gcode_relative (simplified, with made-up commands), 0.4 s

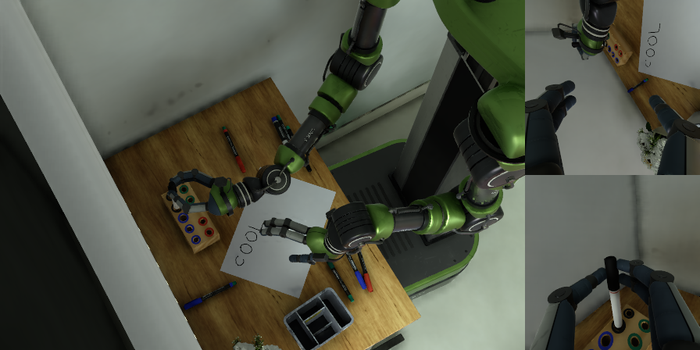R 623 -118 169, 81 -58 0, -58 -81 -8, 11, tips 0 -15 145, 12 13 146, -12 14 146. L 455 125 230, 66 -48 -58, -31 52 -79, 105, tips 0 62 146, 12 -60 147, -12 -60 147. Base. Camera 680 572 1962, -14 -33 -93, -91 40 -1

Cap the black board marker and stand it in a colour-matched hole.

T1 G91 G1 X0.9 Y0.3 Z-4.2 A0.0 B0.0 C0.0 S0.3
T2 G91 G1 X0.0 Y0.0 Z0.0 A0.0 B0.0 C0.0 S70.6
T2 M100 (thumb) 0.0 -14.1 -1.4
T2 M100 (index) 0.0 14.3 -3.4
T2 M100 (middle) 0.0 13.6 -1.4
